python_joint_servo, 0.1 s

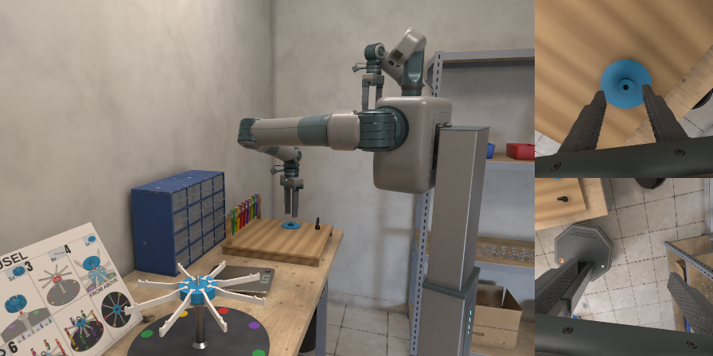R joints 134 67 -84 126 -46 115 -110, 338 -355 548, 0 0 -100, 0 -100 0, 128. L joints 88 8 -109 93 87 -71 151, 555 -47 108, -1 1 -100, 91 -41 -1, 52. Torso joints 892. Base. Camera -336 1221 571, 62 -76 -19, -78 -63 0
right.servo_j([2.344, 1.172, -1.469, 2.195, -0.794, 2.003, -1.921])
right.gripper.move(0.128)
left.servo_j([1.538, 0.140, -1.907, 1.624, 1.525, -1.237, 2.643])
left.gripper.move(0.052)
torso.move(0.892)
base.move(0.000, 0.000, 0.000)

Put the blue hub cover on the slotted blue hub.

left.servo_j([1.524, 0.132, -1.910, 1.609, 1.508, -1.227, 2.647])
